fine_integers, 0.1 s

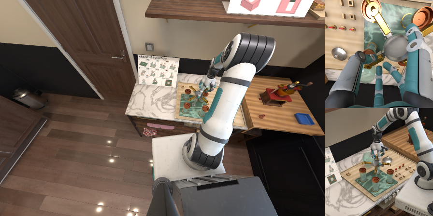R 553 -247 1083, 0 -2 -100, 89 45 -1, 20, tips 0 -18 146, 93 -30 144, 11 15 146, -10 15 146, -93 -30 143. Base. Camera 10 177 1792, 50 -6 -86, -13 -99 0
55261,-24706,108313,16456,26678,-275,2032,0,-1817,14582,9270,-2997,14356,1063,1479,14608,-1017,1498,14621,-9282,-3027,14345,0,0,0

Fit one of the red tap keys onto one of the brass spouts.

54748,-25606,110532,16829,26499,-163,1459,0,-1317,14382,10970,-3597,13156,763,1079,14408,-817,1098,14421,-10982,-3527,13145,-4,-4,0
